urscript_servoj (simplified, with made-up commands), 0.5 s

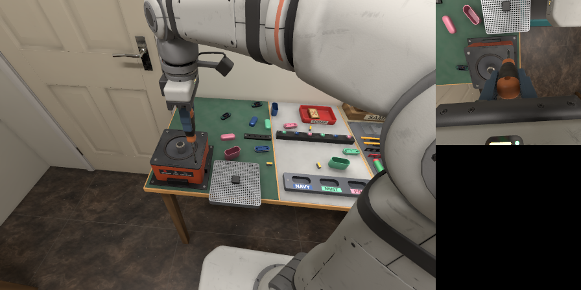R joints -44 0 101 0 80 -49, 349 281 266, 0 -1 -100, -100 -6 0, 31. Torso joints 352. Base. Head 8 48. Camera 1 161 580, 66 9 -74, 14 -99 0
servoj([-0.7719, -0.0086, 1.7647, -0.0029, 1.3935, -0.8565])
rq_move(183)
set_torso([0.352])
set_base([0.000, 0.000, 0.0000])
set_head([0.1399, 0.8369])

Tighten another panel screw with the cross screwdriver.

servoj([-0.7610, -0.0061, 1.7699, 0.0014, 1.3841, 0.3075])
rq_move(205)
set_base([0.000, 0.000, -0.0005])
